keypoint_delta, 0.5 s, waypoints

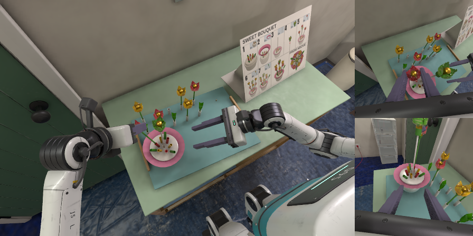R 57 630 256, -83 56 -4, -5 0 100, 60. L -139 519 244, 26 79 56, 95 -31 0, 37. Camera 765, -2 88 47, 100 2 0

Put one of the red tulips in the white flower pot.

R500500500 L509526499494502500505498500
